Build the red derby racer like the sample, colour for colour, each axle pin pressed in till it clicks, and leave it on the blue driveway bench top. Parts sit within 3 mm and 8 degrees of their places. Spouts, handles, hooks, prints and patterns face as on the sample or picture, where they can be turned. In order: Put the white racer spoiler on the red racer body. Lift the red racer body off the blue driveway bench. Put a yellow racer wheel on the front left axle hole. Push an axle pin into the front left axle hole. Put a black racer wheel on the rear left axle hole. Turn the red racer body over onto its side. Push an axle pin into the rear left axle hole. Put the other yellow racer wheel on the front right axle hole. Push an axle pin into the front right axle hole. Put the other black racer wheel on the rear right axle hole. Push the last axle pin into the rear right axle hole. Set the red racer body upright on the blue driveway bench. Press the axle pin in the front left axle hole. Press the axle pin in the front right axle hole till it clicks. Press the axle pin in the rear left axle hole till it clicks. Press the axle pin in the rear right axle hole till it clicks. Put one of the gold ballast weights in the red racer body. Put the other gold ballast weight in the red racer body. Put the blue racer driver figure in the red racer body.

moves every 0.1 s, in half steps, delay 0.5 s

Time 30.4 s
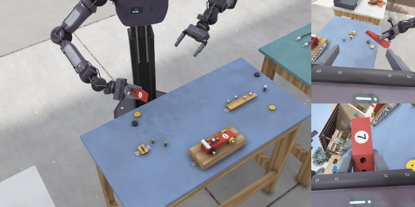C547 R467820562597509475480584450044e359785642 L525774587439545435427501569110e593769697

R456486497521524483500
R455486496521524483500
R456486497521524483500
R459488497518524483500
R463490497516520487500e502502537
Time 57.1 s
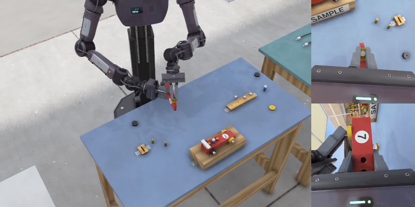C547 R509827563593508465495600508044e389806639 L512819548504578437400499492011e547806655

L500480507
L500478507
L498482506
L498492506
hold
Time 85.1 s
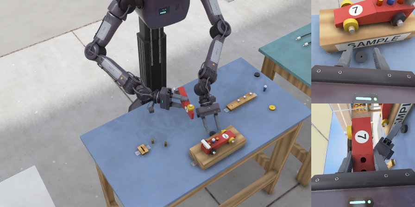C547 R527813536595500469500600500044e409792613 L560846518524564427405500470048e576781640

L504524505
L501522504
L501514504
L501506504
hold
hold
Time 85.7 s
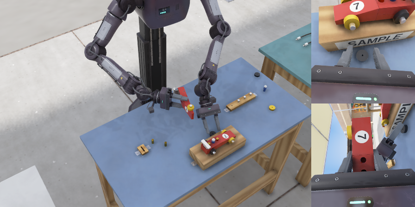C547 R527813536595500469500600500044e409792613 L560850519523564426405500470048e574782640

L501498504498500501495
hold
hold
L500496503
L500496503500500500495
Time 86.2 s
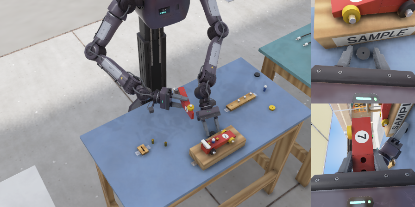C547 R527813536595500469500600500044e409792613 L560853519523563426405500470048e572783640

hold
L501496504499500498495
hold
L501498504500500500495
hold
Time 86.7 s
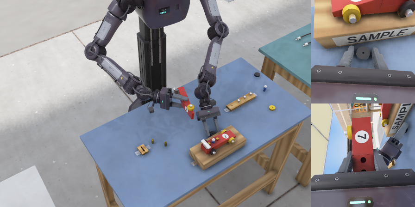C547 R527813536595500469500600500044e409792613 L560853519523563426405499470038e572783640

hold
L501498504500500500495
hold
hold
L500490510
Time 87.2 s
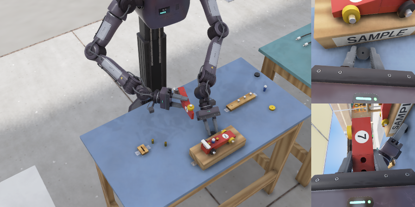C547 R527813536595500469500600500044e409792613 L560853519523563426405500470031e572783640

L502478519500502500500
L505462535500504500500
R501496504500502500500 L506448552500506500500
L505436567498508501500
L505430576498508501500e573502559
L506428577500508500500
R501500502 L504430579500508500500
R511502504500498500500 L505430580500510500500
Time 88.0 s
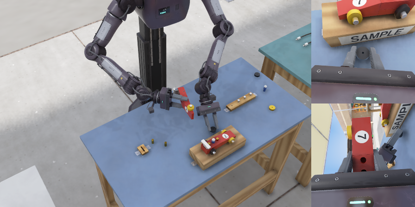C547 R527813536595500469500600500044e409792613 L560845526521563425404500472031e584783646

R526502510500496500500 L507432582500510500500
R547506516500492500500 L507434582501510502500
R566514524500490500500 L507436582501510502500
R583518530499486498500 L507446576500508500500
R595520532500484500500 L505460567500506500500
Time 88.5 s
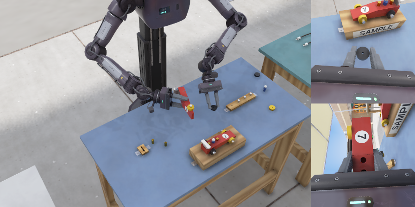C547 R528813536595500469500600500044e410793613 L561826547515563423402500481031e603782664

R599518534500484500500 L502480547502506499500
R596518533498484501500 L500498528
R585518529498486501500 L500502513
R571514525500488500500
R549510520500492500500
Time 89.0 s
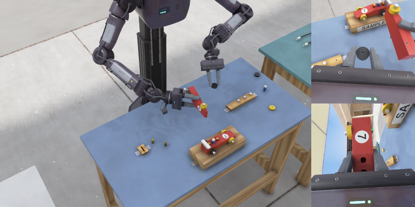C547 R547817542598499480501600500044e424797607 L563811568508563422401499489031e612780679

R528504513500494500500
hold
R500496503
hold
hold
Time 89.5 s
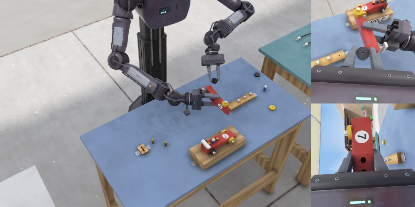C547 R569822549600500493500600500044e442799601 L564811571507563423400500490031e613779682

R498498501
hold
hold
L498498501
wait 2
L498500494
L499502486
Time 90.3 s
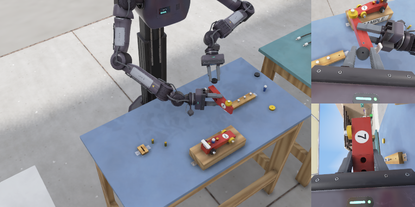C547 R571823550600500494500600500044e443798601 L563811571507563423400500490031e613779682

L500502474
L502502465
L501506466
L502512473
L500512484
L500510497
L500504503
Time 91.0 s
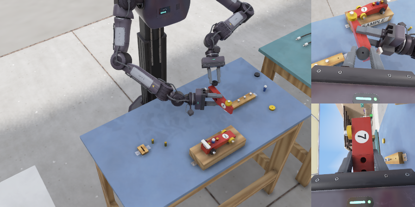C547 R571823550600500494500600500044e443798601 L564811565507563423400500490031e612780678

hold
hold
hold
L498500501500500500510
hold
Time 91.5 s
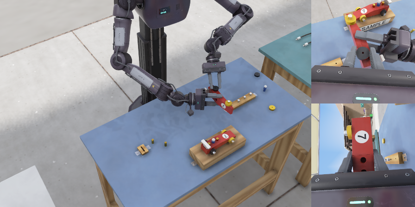C547 R571823550600500494500600500044e443798601 L564814561507563423400500491031e611780676

hold
hold
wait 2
L500492503
L500482503e496506498
L503466503
